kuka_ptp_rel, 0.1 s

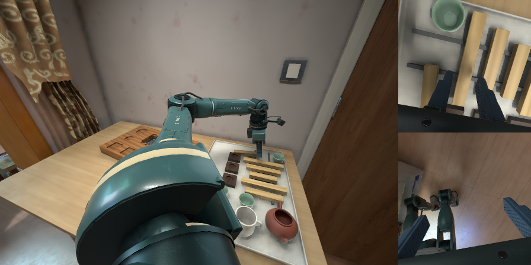R joints -4 122 30 109 -51 100 -148, 336 -344 1115, 0 0 -100, 0 -100 0, 110. L joints 110 80 -115 79 -79 75 -38, 454 538 877, 17 -11 -98, -57 -82 -1, 34. Torso joints 314. Base. Head 75 29. Camera 53 88 1269, 23 85 -48, 96 -27 0

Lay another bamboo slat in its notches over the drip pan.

L: PTP_REL {A1 -0.22, A2 0.14, A3 0.10, A4 -1.03, A5 0.51, A6 -0.10, A7 -0.98}
